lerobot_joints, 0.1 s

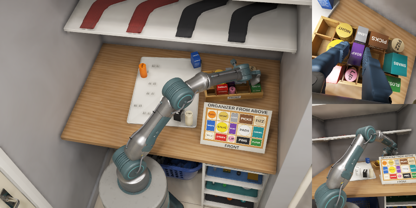R joints 41 39 74 40 53 101, 664 -379 82, 58 18 -80, 31 -95 0, 39. Torso joints 12. Base. Camera -626 -467 1526, 56 25 -79, 29 -95 -9
{"j1.pos": 40.9, "j2.pos": 38.6, "j3.pos": 74.0, "j4.pos": 40.2, "j5.pos": 53.2, "j6.pos": 100.5, "grip.pos": 44, "t1.pos": 12.0, "forward.pos": 0.0, "left.pos": 0.0, "turn_left.pos": 0.0}

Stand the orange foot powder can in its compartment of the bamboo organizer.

{"j1.pos": 40.7, "j2.pos": 38.0, "j3.pos": 72.9, "j4.pos": 38.7, "j5.pos": 54.6, "j6.pos": 101.9, "grip.pos": 44, "t1.pos": 12.1, "forward.pos": 0.2, "left.pos": 0.0, "turn_left.pos": 0.0}
